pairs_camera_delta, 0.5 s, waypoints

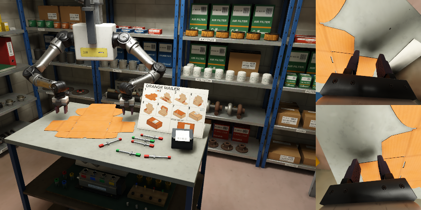R -662 41 1675, -5 92 39, 100 5 1, 45. L -205 50 1675, 2 92 39, 100 -1 -1, 45. Base. Camera 759, 2 -92 -39

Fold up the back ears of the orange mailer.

R: position x=+9 y=+42 z=+20 rotation rx=+0.4 ry=-0.1 rz=+0.3 | L: position x=-9 y=+42 z=+19 rotation rx=+0.3 ry=+0.0 rz=+0.0 | base forward=+0 left=+0 turn_left=+0.0
